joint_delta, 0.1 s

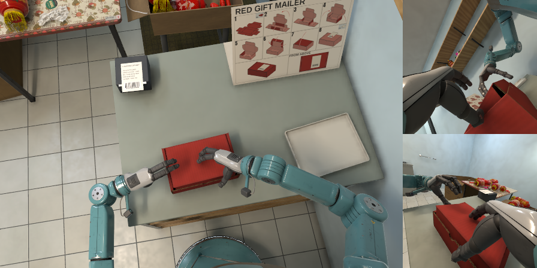R joints 39 36 -55 111 51 -46 36, 433 -17 895, -16 50 -85, 86 49 13, 91, tips 14 -5 124, 21 98 125, 5 104 124. L joints 18 22 -11 79 125 -71 -103, 463 113 913, 28 -85 -45, -4 46 -89, 64, tips 16 -9 121, 21 -88 126, 4 -88 125. Torso joints 324. Base. Camera 235 53 1952, 30 -6 -95, -18 -98 0

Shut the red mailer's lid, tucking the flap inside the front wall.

R511490497488517461523495t501500500i500500500m499491501 L500497499491499498496516t504516499i500500500m500500500
